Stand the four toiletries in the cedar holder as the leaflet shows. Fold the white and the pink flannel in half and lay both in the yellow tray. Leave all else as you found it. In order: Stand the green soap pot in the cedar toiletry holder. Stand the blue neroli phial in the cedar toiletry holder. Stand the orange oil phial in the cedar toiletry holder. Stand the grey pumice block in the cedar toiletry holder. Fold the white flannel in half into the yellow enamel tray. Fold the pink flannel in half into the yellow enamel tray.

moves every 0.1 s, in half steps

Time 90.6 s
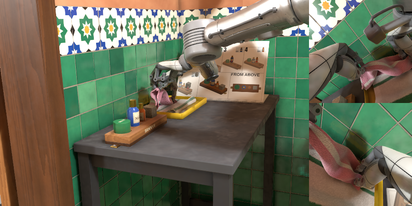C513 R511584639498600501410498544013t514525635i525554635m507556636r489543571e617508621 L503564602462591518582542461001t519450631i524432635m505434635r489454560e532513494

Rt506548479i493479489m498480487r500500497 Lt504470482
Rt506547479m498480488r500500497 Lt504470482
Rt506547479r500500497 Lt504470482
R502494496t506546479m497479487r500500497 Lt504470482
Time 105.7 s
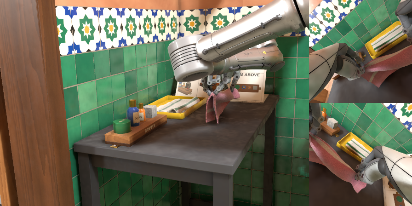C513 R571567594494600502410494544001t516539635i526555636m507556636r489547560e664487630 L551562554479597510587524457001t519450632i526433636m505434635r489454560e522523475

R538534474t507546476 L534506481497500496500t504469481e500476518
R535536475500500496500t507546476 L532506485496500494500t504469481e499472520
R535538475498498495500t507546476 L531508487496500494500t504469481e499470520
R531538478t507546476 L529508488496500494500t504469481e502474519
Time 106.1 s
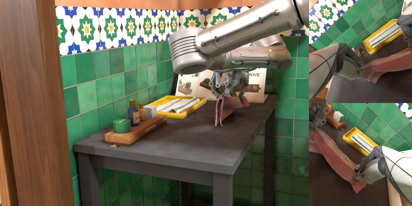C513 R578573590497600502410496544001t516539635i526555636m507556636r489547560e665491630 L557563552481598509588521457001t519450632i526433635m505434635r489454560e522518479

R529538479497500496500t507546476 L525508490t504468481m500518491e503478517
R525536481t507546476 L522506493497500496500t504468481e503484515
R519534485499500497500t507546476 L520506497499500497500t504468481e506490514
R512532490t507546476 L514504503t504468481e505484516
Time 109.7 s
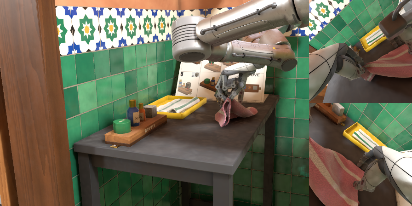C513 R572582593500600500410500544046t513519634i525582635m507582635r489543571e659497630 L563566552484598507589517457001t519450632i526433635m505434635r489454560e524512485

R501528498 Lt504468481
R502524496 Lt504468481
R502514496 Lt504468481
Lt504468481
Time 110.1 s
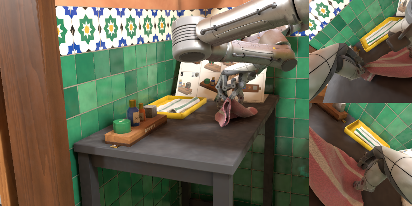C513 R571588593500600500410500544046t513519634i525582635m506581635r489543571e659500629 L563566552484598507589517457001t519450632i526433635m505434635r489454560e524512485

R502502496501500498500 Lt504468481
Rt500501500 Lt504468481
Rt500506500i500498500m500498500r500500499 Lt504468481
Rt501513498i500494499m500494499r500500497 Lt504468481
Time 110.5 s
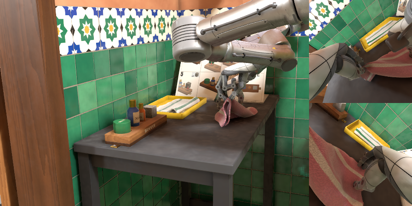C513 R571588593500600500410500544046t514520634i525582635m506581635r489543571e658500629 L563566552484598507589517457001t519450632i526433635m505434635r489454560e524512485

R501500498t502527494i499487498m500488497 Lt504468481
Rt504538487i498479496m500481494r500500497 Lt504468481
Rt503532487i498480495m500482494r500500497 Lt504468481
R504494497t501520491i499485496m499486496r500500497 L502498496t504468481
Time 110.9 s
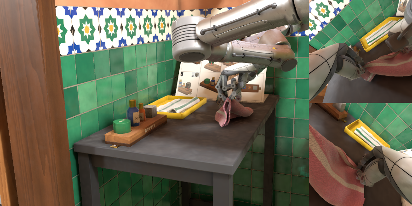C513 R571588593500600500410500544001t519549627i524568633m506566631r489543567e658500629 L563566552484599507589517457001t519450632i526433635m505434635r489454560e524512485

R504482497t500516493i499485495m499490497r500501497 L506496492t504468481e497490501
R504470497t500517492i498484495m499489497r500501497 L508494488499500497500t504468481e499478506
R507462495t501519491i498482494m500488496r500501497 L509492487t504468481e497476505
R515456492t501520490i498481494m500487495r500501497 L509492487499500497500t504468481e496476504
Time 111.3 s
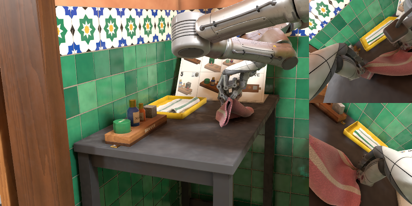C513 R572583593500600500410500544000t519550628i525567634m506561632r489544563e659497630 L565565551485599507589516457001t519450632i526433635m505434635r489454560e523509486

R522450493t501521489i497480493m500487494 L509492487499500497500t504468481e497476505
R526446493498500499500t502523489i496480493m500486494r500501499 L509490487t504468481e497476505
R526442493t502524488r500502499 L508488488499500497500t504468481e497472505
R527442491t502525487i497479492m499485493 L509488491t504468481e498468508
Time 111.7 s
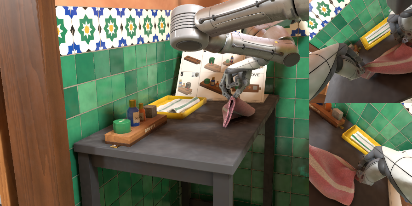C513 R577573592500600500410500544000t519550629i525565635m508560633r489546560e665488630 L566564549487599506589515457001t519450632i526433635m505434635r489454560e523504487

R528438489t502526486i497478491m498484492 L508488493499500497500t504468481e500468509
R528436489t503526486 L508486493t504468481e499474506
R530436490499500497500t503527485i495478491m496484492 L507484495498500499500t504468481e497472505
R528436489t503527485 L507484495496500498500t504468481e499470506
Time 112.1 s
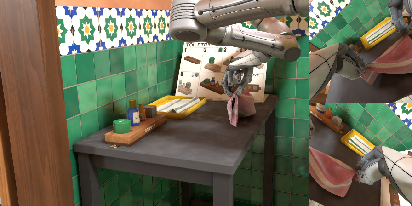C513 R583560590501600500410501544000t519550630i527563635m509559634r489547560e671478628 L568562548488599506589513457001t519450632i526433635m505434635r489454560e523498488

R523436489499500497500t503528485 L507486495t504468481e504466511
R519436489499500497500t503528484i495478490m496483491 L507486495499500497500t504468481e501464507
R513438491t503529484 L507486495t504468481e503466508
R509440491497500496500t503529484i496477490 L506482496t504468481e502470505
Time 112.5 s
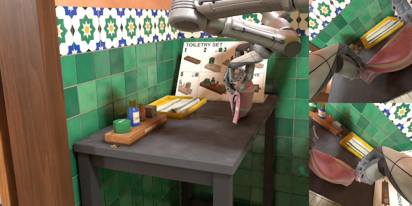C513 R587547589502600499410502544000t519550630i525564636m508559634r489547560e677469626 L569559547490599505589511457001t519450632i526433635m505434635r489454560e523491490

R506446492t503529484m497482490 L507484495t504468481e502466505
R504454493t503529484 L506486496499502497500t504468481e503468508
R504474496t504530483i490483493m497481490 L504492496t504468481
Rt504531483 Lt504468481
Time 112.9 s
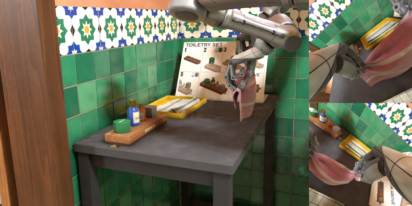C513 R588538588503600498410503544000t519550631i532557634m508559635r489547560e680465624 L570556547491599504589510456001t519450632i526433635m505434635r489454560e524485491

Rt504531482m497480489 Lt504468481
Rt504532482i490482492 Lt504468481
Rt504532481 Lt504468481
Rt504533481m498480488 Lt504468481
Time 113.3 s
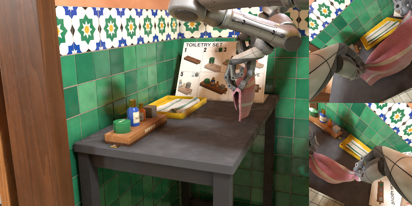C513 R588539588503600498410504544000t519549632i531556635m507558636r489547560e680465624 L570557547491599504589510456001t519450632i526433635m505434635r489454560e524485491

R501498498t504533481m498479488 Lt504468481
Rt504533481 Lt504468481
Rt504533481 Lt504468481
Rt504534480i490482491 Lt504468481
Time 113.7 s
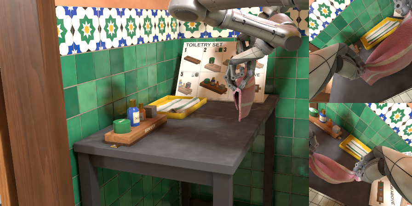C513 R588539588503600498410504544000t519550632i531556635m507558636r489547560e680465624 L570556547491599504589510456001t519450632i526433635m505434635r489454560e524485491

Rt504534480 Lt504468481
Rt504533480 Lt504468481
Rt504532481i496480490 Lt504468481
Rt504532481 Lt504468481
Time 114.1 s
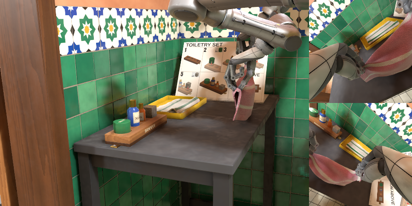C513 R588539588503600498410504544000t519551632i524557635m507559636r489547560e680465624 L570557547491599504589510456001t519450632i526433635m505434635r489454560e524485491

Rt504532481 Lt504468481
Rt504532481 Lt504468481
Rt504532481 Lt504468481
Rt504532481 Lt504468481
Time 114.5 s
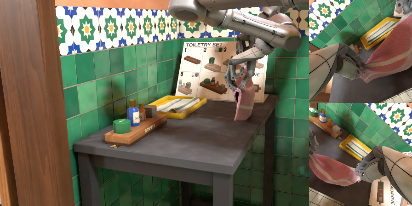C513 R588539588503600498410504544000t519551632i526557635m507558636r489547560e680465624 L570557547491599504589510456001t519450632i526433635m505434635r489454560e524485491

Rt504532481 Lt504468481
Rt504532481 Lt504468481
Rt504532481 Lt504468481
Rt504532481 Lt504468481
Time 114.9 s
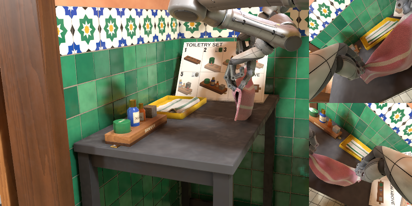C513 R588539588503600498410504544000t519551632i526557635m507559636r489547560e680465624 L570557547491599504589510456001t519450632i526433635m505434635r489454560e524485491

Rt504532481 Lt504468481
Rt504532481 Lt504468481
Rt504532481 Lt504468481
Rt504532481 Lt504468481
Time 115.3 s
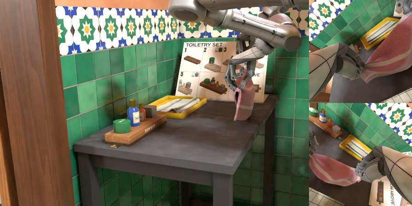C513 R588539588503600498410504544000t519551632i526557635m507559636r489547560e680465624 L570557547491599504589510456001t519450632i526433635m505434635r489454560e524485491

Rt504532481 Lt504468481
Rt504532481 Lt504468481
R494506499t504532481 L498502499502498501500t504468481
R483518503503500504500t504532481 L492506503501498503500t504468481
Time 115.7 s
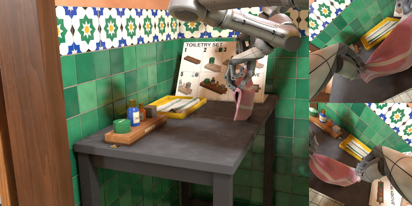C513 R588539588503600498410504544000t519551632i526557635m507559636r489547560e679465624 L570557547491599504589510456001t519450632i526433635m505434635r489454560e524486491

R470530510t504532481 L482510504501500503500t504468481
R461532516503500504500t504532481 L475510505t504468481
R454534519t504532481 L470510505504500502500t504468481
R453536521t504532481 L470510507t504468481
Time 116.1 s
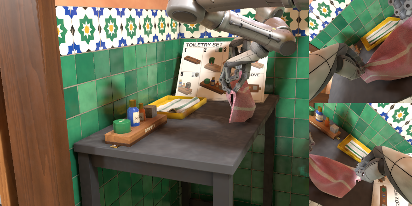C513 R580546592501600499410502544000t519551632i526557635m507559636r489547560e672471627 L565559549489599505589512457001t519450632i526433635m505434635r489454560e523486489

R453538521501500503500t504532481 L472510511501500503500t504468481
R452538523503500504500t504532481 L473510513501500503500t504468481
R455542522t504532481 L474510511t504468481e495498493
R456544520t504532481 L473510509501500503500t504468481
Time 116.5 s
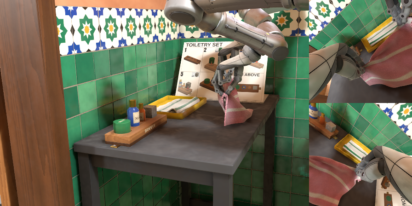C513 R570554597500600500410500544000t519551632i526557635m507559636r489547560e665479629 L559562551488599506589514457001t519450632i526433635m505434635r489454560e521487487

R457546519t504532481 L475508510t504468481
R460548518t504532481e460534504 L477510511503500504500t504468481
R462548517t504532481 L480510512t504468481
R465548516t504532481 L485510512t504468481
